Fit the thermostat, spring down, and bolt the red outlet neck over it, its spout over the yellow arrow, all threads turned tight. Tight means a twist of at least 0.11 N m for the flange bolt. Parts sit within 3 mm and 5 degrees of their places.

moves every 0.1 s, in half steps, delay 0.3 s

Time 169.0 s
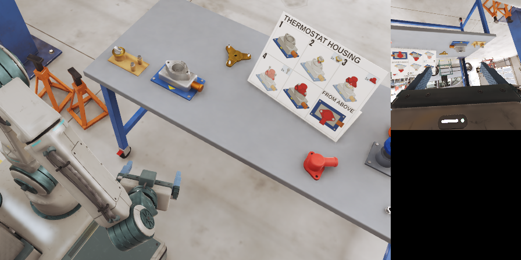C557 R478702352510558581402491518110e417615349

hold
B505500495
B517500481
B533499462
B547498446
R502500502 B555497438
B555497439
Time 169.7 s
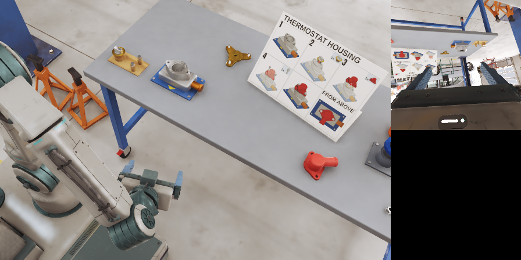C557 R480702352512558581403491521110e419615351

B549497445
B538498459
B522499477
R498500498
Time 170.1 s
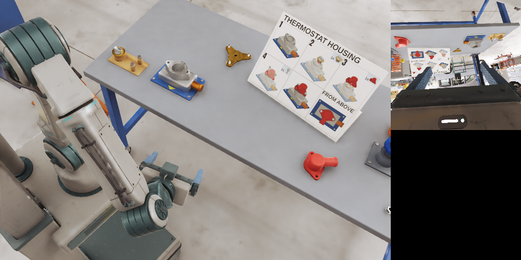C557 R495702356527558577409491539110e435615367

hold
hold
hold
hold
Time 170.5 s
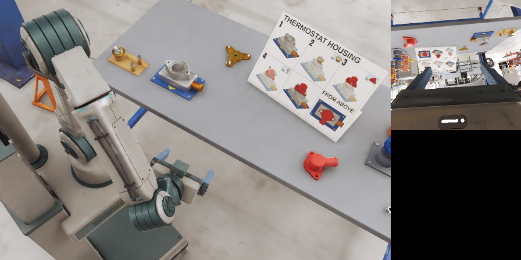C557 R498702356530558576410491543110e440615370

R500500500
hold
hold
R506510518494488503483
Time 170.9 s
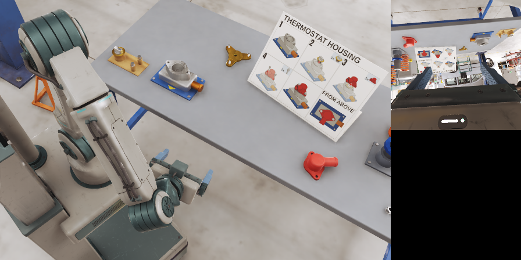C557 R498702357530558576410491543110e439615370

R514520537485472508460
R526534562475454512460
R532544577467442515481
R533548589463434514500
R533546591463432508500
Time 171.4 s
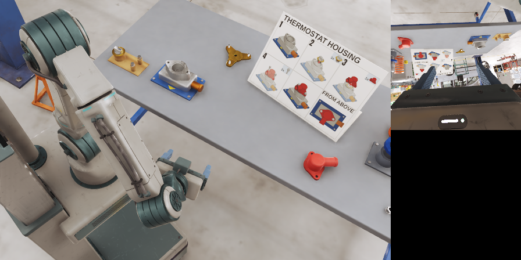C557 R500705362518564575406490532068e442615370

R529542594464432499500
R527540594465434495500
R525538596469436491500
R524536598473440489500
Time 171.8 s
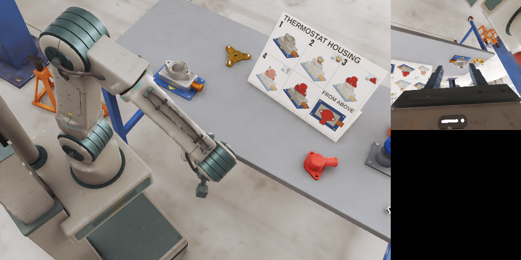C557 R507715380481581555402485488058e451616373

R518534601477442486500
R514532603480444484500
R508530606484446481500
R504528606486448481500
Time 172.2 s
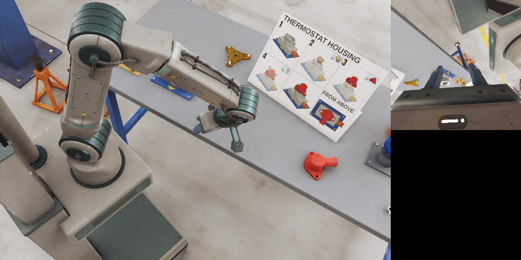C557 R512723400468592524416483449058e460618380

R496528607488450481500
R490528607492450481500
R482528608494452482500e518514542
R476526607496454482500
